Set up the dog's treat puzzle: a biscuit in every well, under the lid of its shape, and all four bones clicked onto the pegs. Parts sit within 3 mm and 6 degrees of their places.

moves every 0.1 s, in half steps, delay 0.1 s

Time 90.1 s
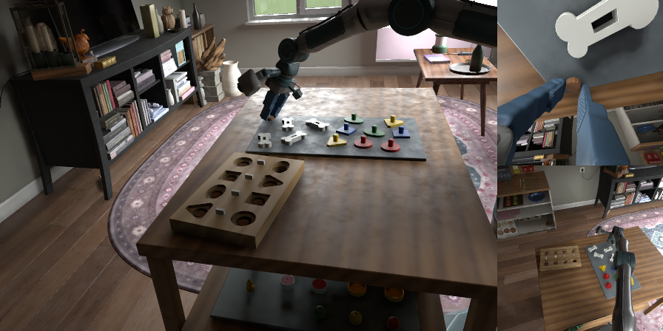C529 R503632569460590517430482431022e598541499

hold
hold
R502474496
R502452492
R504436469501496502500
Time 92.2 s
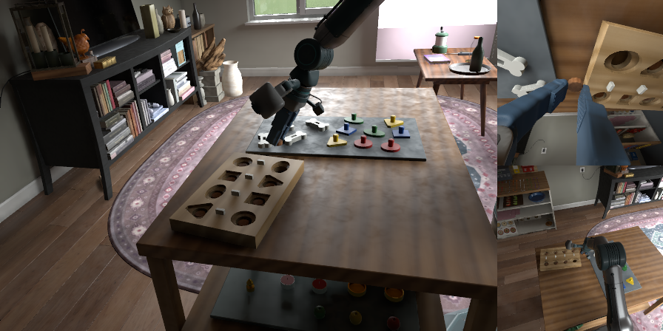C529 R506620490456590505454483413022e602498462

R506506419
R503512444500498500500
R502518466
R502516485
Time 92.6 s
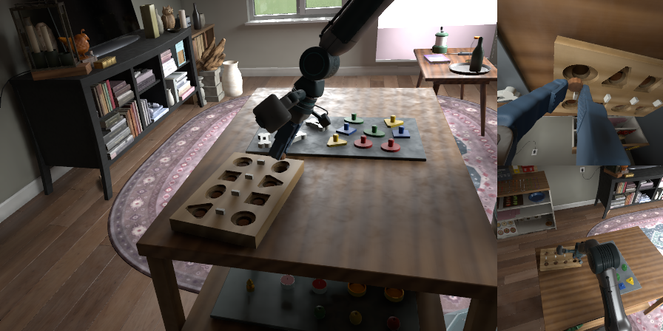C529 R507621473456590503457482411022e601496454

R503510493
hold
hold
hold
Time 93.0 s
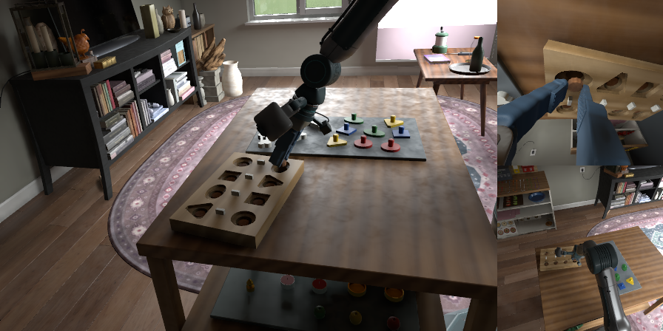C529 R507624471456590503458482411022e600497453

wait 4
R502498503
hold
hold
hold
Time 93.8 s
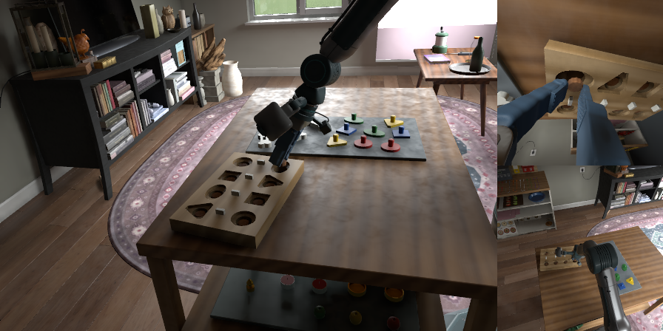C529 R507624471456590503458482411022e600497453

R499504503
R498508504
R498508504
hold
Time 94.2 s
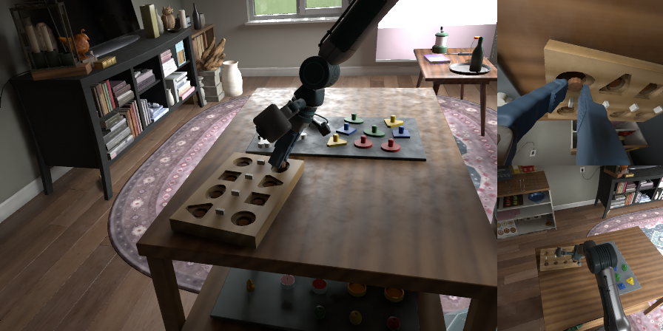C529 R506626472456590503458482411022e599498454

R502498499
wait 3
R503498501500500500503
hold
hold
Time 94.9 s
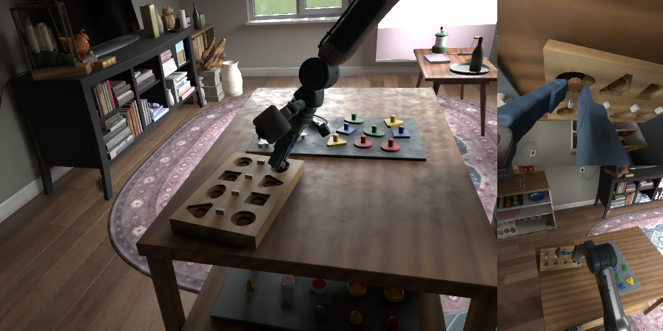C529 R506626472456590503458482411022e599498454

hold
hold
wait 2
R500476496500500500488
R498456489
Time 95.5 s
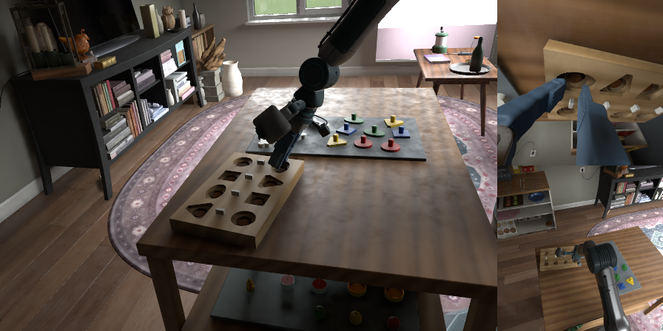C529 R506626472456590503458482411025e599498454

R492448476506494499500
R488462465516490495500
R482476455523484495500
R482490452527482495500
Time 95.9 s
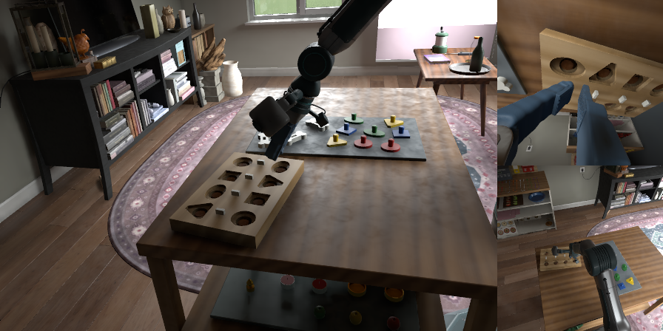C529 R504617466458590507462489408013e601495450

R482496455528482497500
R482496455529482498500
R482496455529480498500
R480494453531480500500
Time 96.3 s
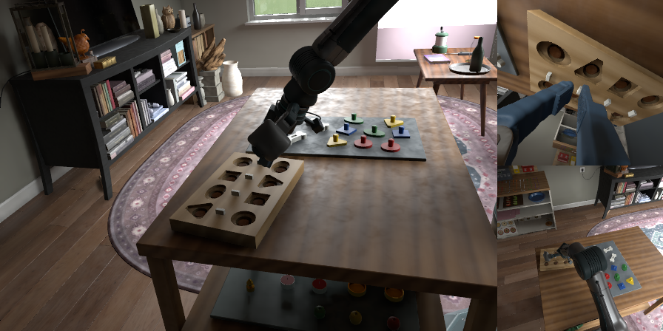C529 R499617456458589520475510404013e599496441

R480496453529480501500
R480496453527482502500
R480498453523486502500
R480498453515490502500
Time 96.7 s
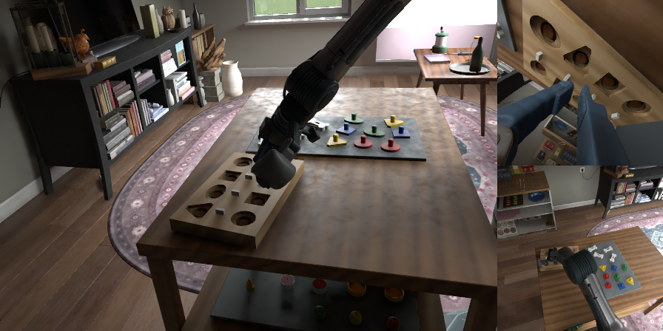C529 R495616447455583532488529405013e596499432

R487504463
R494508478
R497506492
hold
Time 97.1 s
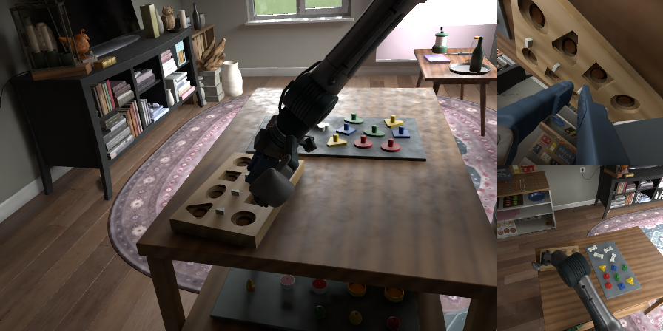C529 R492618440453582534491534406013e594502426

hold
hold
hold
R503514498
R504532495501500502500
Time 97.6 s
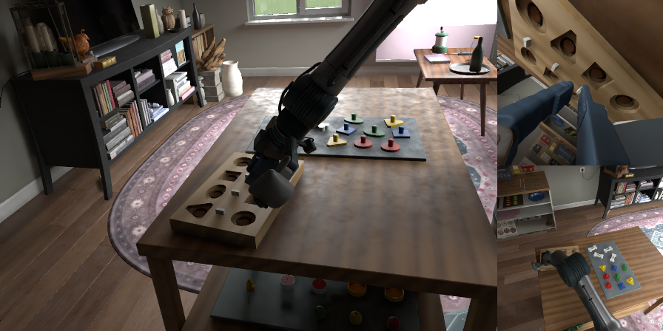C529 R492618440453582534491534406013e594502426

R504540495
R503534498
R504524502
R502516503
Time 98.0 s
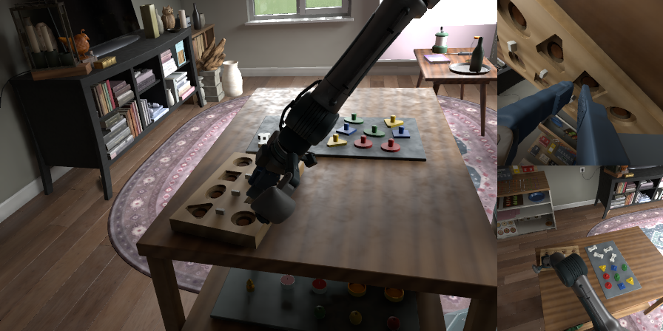C529 R492626439453581534491534407013e591506425

R502506503500500500500
R503500501
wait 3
R502500503
hold
R503498501
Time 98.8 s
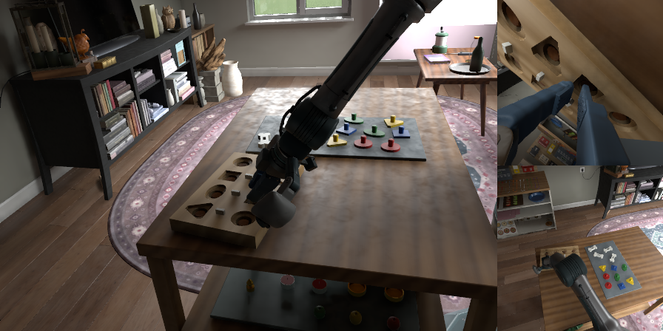C529 R492628439453581534491534407013e590508425

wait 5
R502498503
R502500503
R501500502
hold
R501500497
hold
hold
